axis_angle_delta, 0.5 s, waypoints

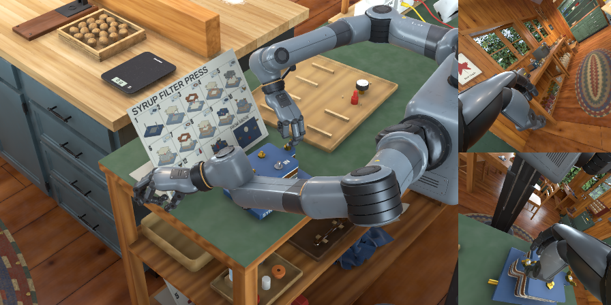R 484 12 153, -1 0 -100, -91 41 1, 34, tips 17 21 123, 26 72 125, 6 72 125, -13 41 67. L 542 506 266, 36 24 -90, -78 -45 -44, 46, tips 17 -15 124, 26 -78 125, 6 -78 125, -13 -40 67. Base. Camera -220 1238 1294, 46 -61 -65, -81 -58 -3

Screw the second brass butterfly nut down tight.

right position: 0.0 0.0 -2.4; rotation: -0.59 -0.43 -0.68 1.2; gripper: 2.1; thumb: 0.0 0.9 -0.1; index: 0.0 -0.6 -0.1; middle: 0.0 -0.6 -0.1; ring: 0.0 -0.1 0.0
left position: 0.0 0.0 0.0; index: 0.0 0.0 0.0; middle: 0.0 0.0 0.1; ring: 0.0 0.0 0.0
base: 0.0 0.0 0.0
